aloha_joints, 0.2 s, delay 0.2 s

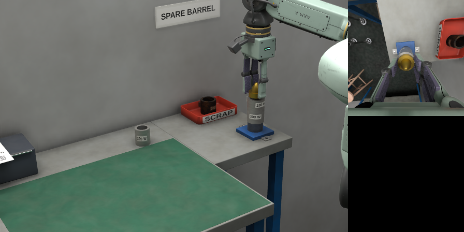R joints 59 112 -81 80 -70 102 -61, 758 -149 131, 0 0 -100, 100 -6 0, 39. Torso joints 550. Base. Camera -351 740 668, 80 -46 -40, -51 -86 -3
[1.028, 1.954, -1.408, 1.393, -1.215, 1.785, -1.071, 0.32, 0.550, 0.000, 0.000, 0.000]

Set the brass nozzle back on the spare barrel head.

[1.036, 2.016, -1.484, 1.394, -1.144, 1.725, -0.145, 0.24, 0.550, 0.000, 0.000, 0.000]
